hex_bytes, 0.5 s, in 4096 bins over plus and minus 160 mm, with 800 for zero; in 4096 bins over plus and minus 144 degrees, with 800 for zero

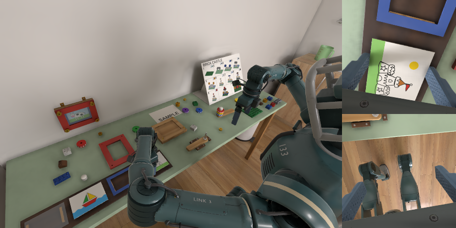R 346 488 595, 0 100 0, 72 0 69, 110. L -76 702 465, 0 100 0, -58 0 81, 90. Base. Camera 726, 3 64 77, 100 -5 0

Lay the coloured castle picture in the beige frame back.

800800800800800800000804803549800800800358800800800
